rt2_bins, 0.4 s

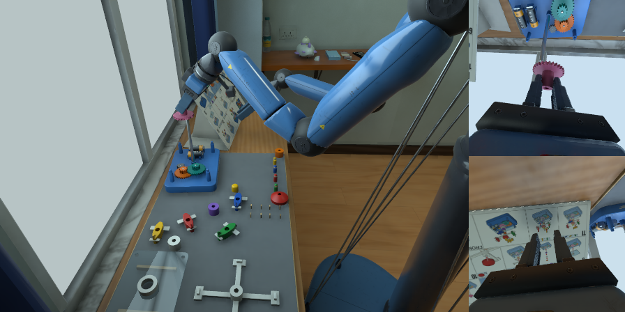R 647 -167 968, 68 33 -66, -44 90 0, 30. L 667 169 1141, 60 12 -79, -19 98 1, 23. Base. Camera 132 819 1502, 41 -73 -55, -88 -47 -4

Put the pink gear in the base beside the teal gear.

0 128 128 128 128 128 128 175 129 116 124 129 129 120 255 128 128 128
